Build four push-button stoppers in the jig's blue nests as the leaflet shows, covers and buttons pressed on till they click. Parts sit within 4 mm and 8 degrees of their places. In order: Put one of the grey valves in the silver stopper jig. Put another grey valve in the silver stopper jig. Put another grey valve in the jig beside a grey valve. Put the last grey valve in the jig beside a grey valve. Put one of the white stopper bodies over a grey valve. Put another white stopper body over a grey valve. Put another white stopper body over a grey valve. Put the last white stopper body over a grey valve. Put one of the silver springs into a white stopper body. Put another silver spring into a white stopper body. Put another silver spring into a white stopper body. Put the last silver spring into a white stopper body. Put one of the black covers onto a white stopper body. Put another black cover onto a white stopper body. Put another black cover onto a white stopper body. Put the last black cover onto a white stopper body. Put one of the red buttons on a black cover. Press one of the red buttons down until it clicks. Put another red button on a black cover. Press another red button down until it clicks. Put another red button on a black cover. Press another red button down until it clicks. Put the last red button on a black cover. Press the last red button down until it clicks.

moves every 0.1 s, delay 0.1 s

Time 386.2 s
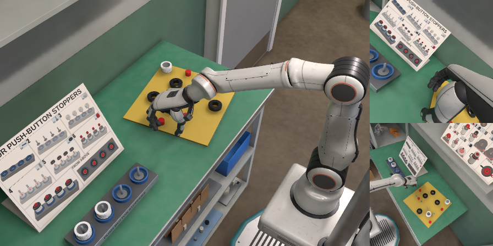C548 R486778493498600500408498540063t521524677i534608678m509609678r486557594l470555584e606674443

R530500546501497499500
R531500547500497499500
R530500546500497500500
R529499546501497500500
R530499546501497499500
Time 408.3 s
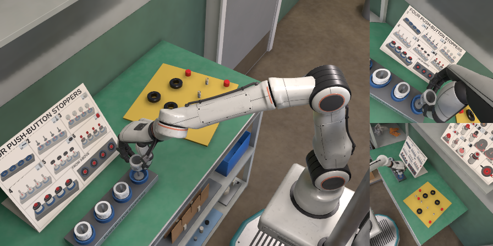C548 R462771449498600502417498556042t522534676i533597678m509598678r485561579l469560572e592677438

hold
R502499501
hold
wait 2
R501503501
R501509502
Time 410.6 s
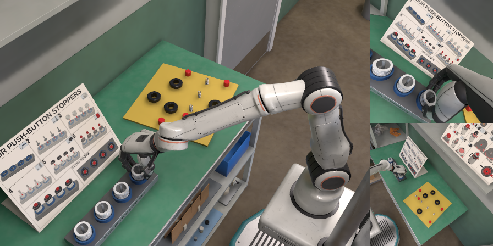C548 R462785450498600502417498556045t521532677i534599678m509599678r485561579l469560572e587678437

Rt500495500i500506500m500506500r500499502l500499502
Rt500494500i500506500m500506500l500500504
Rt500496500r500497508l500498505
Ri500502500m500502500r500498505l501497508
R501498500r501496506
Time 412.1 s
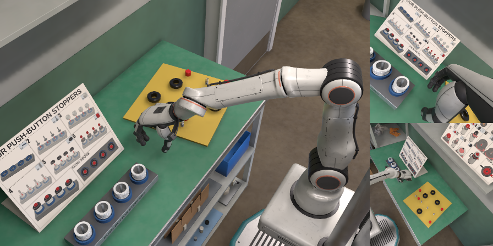C548 R476778475497600500410497544059t521526676i534606678m509607678r486557594l470556585e603675442

R522500537500492500500
R522500538500492500500
R524501540501493500500
R525502541501493500500
R525504541500493500500
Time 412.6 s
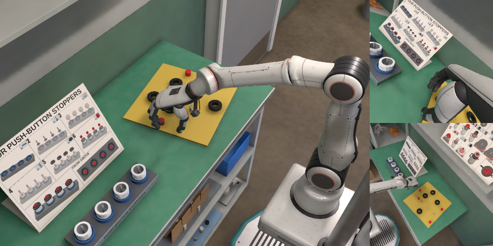C548 R487778496497600501405497530059t521526676i534606678m509607678r486557594l470556585e606675444

R523508539500495500500
R519511532501497500500
R512513520
R506511508
R503507502
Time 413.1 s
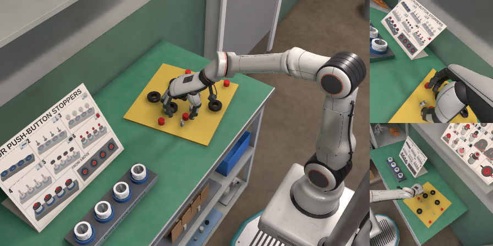C548 R497783514496600500402496522059t521526676i534606678m509607678r486557594l470556585e603675450

R501501500
hold
hold
hold
hold
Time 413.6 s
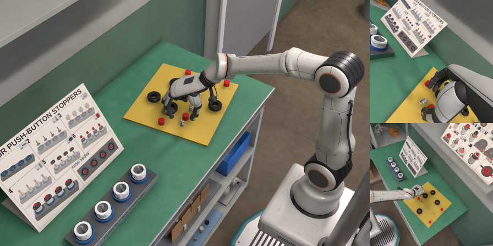C548 R498785515496600501403496522059t521526676i534606678m509607678r486557594l470556585e603676450

hold
R500500499
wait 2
R501499500
Rt500502500i500499500m500499500
R501505500t500507500i500493500m500493500
R501514499t500512500i500489500m500488500
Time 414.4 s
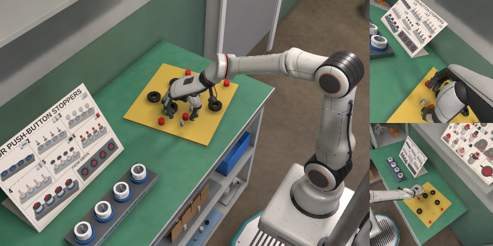C548 R498785515496600501403496522058t521527676i534606678m509606678r486557594l470556585e603676450

R501517499t500511500i500488500m500488500
R501515499t500510500i500489500m500489500
R501509500t500502500i500495500m500495500
Rt500502500i500497500m500497500
Rt500499500
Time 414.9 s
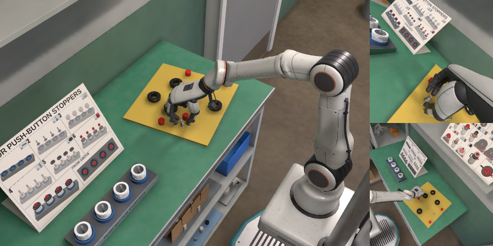C548 R498792514496600500402496522029t521540677i534590678m509590678r486557594l470556585e600676453

Rt500504499i499498499m500498499r500500499l500500498
Rt500503500i500498500m500498500r500501500l500499500
Rt500504500i500496500m500496500
Rt500503501m500496501r500500501
Rt500504500i500496500m500495500
Rt500504500i500496500m500495500
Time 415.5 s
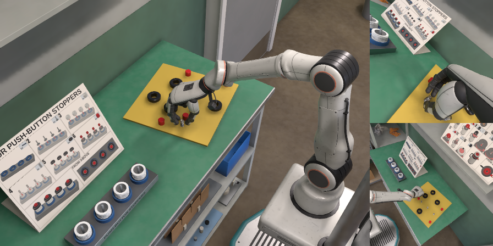C548 R498792514496600501403496522020t522544677i534586678m509586678r486557594l469555585e600676453

Rt500505500i500496500m500495500
Rt500504500i500495500m500495500
Rt499505500i500496500m500495500
Rt499505500i500495500m500495500
Rt499500500i500497500m500495500
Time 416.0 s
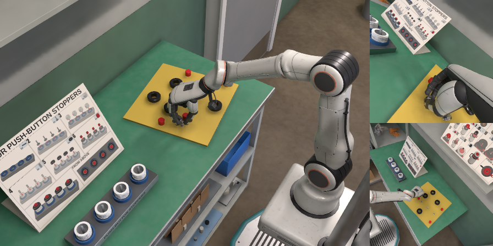C548 R498792514496600501403496522007t522551677i534580678m509578678r486557594l469555585e600676453

Rt501504498i499499499m500499498r500500498l501501498
Rt501505498m500500498r500500496l501501497
Rr500500496l501501496
R501498500t500504499r500500496l500500496
R501496500
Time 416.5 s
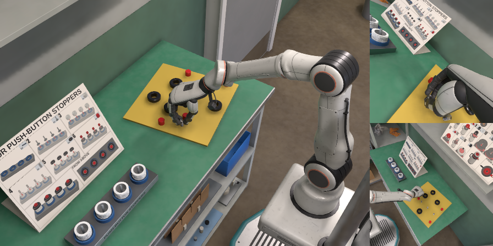C548 R498792514496600501403496522005t522552676i533579678m509577677r486557591l470556582e600676453

R501489500r500501497l500501498
R501481499
R498470495
R494462489
R487461478
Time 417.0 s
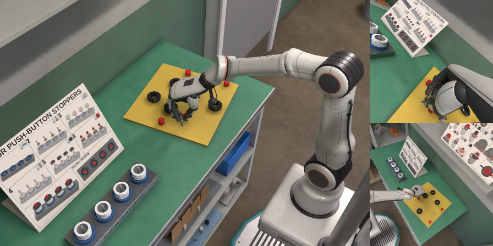C548 R498784514496600501403496522005t522552676i533580678m509577677r486558587l469557579e603675450

R481467468
R476477461499501500500
R473484458
R473492456500501500500
R473496455500502500500
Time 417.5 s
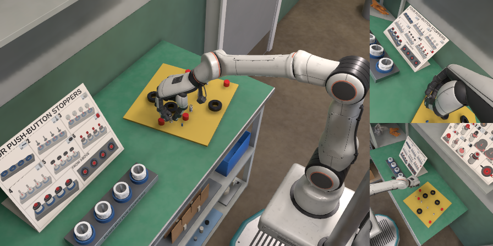C548 R487769496496600501403496523005t522552676i533580678m509577677r486558587l469557579e608674443

R472498455
R472499456499502501500
R473499456499502501500
R473499455499502501500
R473499455499502501500
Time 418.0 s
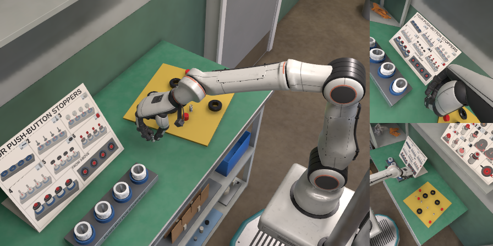C548 R472768472497600501404497527005t521552676i533580678m509577677r486558587l469557579e603675442

R473499456499502501500
R473499456500502501500
R473499455500502501500
R473499456499502501500
R473499456499502501500
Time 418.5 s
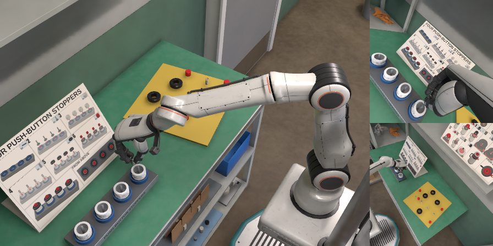C548 R457768447497600502405497531005t522552676i533580678m509577677r486558587l469557579e592677439

R473499456500502500500
R473499456500502501500
R474499457499502501500
R474499457
R473499456500501501500
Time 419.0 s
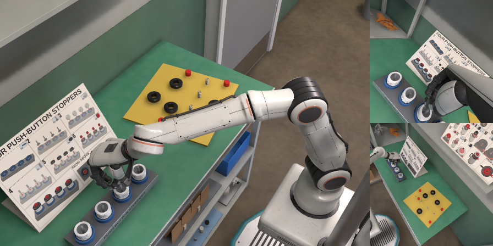C548 R441768422497600502407497536005t522552676i533580678m509577677r486558587l469557579e576683432

R473500456500502501500
R474501458
R476502461
R483504471
R490506482
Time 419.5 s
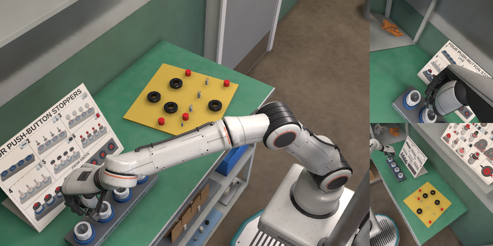C548 R427769399498600502408497538005t521552676i533580678m509577677r486558587l469557579e560696421

R496504493
hold
R501498500
hold
R501499500
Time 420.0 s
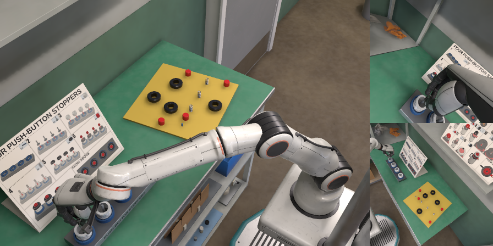C548 R424771393497600502407496538005t522552676i533580678m509577677r486558587l469557579e557700418

R502501501
R502503501
R502503501500501500500
R501503501
R501504500
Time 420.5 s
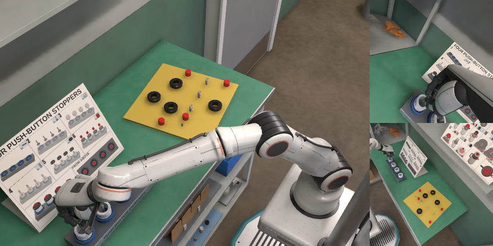C548 R424773394497600502408496538005t522552676i533580678m509577677r486558587l469557579e557700418

R501504500
R502504500
R502504500
R501504500
R501503500
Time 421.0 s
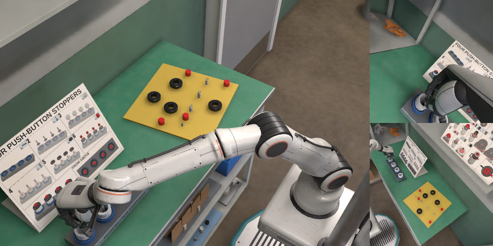C548 R424775394497600502408496538005t522552676i533580678m509577677r486558587l469557579e556700418

R501504501
R502504501
R502504501
R501503500
R501503500
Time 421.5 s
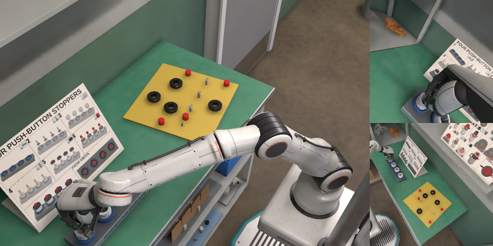C548 R424778394497600502408496538005t522552676i533580678m509577677r486558587l469557579e556700418

R501503500
R501501500
R501500500
hold
hold
hold
